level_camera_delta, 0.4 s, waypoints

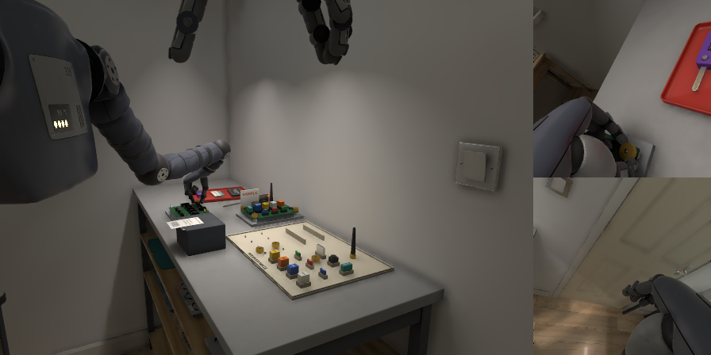R -9 -39 304, 0 100 0, 100 0 6, 96, tips 15 -12 123, 21 106 124, 4 106 125, -13 107 122, -28 104 102. L -261 371 1306, 0 100 0, 97 0 -24, 9, tips 15 -29 125, 15 -63 125, 6 -44 74, -10 -40 66, -21 -39 60. Base. Camera 414, 0 21 98, 100 0 0

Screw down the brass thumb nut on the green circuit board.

R499500500 L499501500500534500491t501488496i501510497m500500495r500500495l501500497 B500500500
